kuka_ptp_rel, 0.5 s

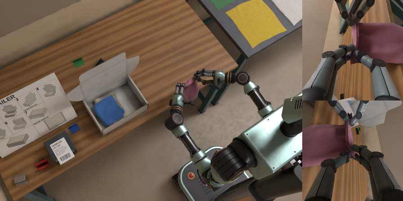R joints -9 -5 105 59 -53 -50, 520 -50 928, 65 70 -29, 41 0 91, 0, tips 0 -6 146, 12 5 147, -12 5 147. L joints -8 -5 105 58 -55 -50, 520 48 927, 63 -71 -30, -42 1 -91, 0, tips 0 8 145, 12 -3 146, -12 -4 147. Torso joints 761. Base. Camera 76 652 2476, 28 -25 -93, -56 -83 6

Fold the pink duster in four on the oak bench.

R: PTP_REL {A1 10.89, A2 0.19, A3 -12.53, A4 -4.15, A5 0.64, A6 5.27}
L: PTP_REL {A1 10.93, A2 0.10, A3 -12.83, A4 -3.78, A5 0.57, A6 4.45}
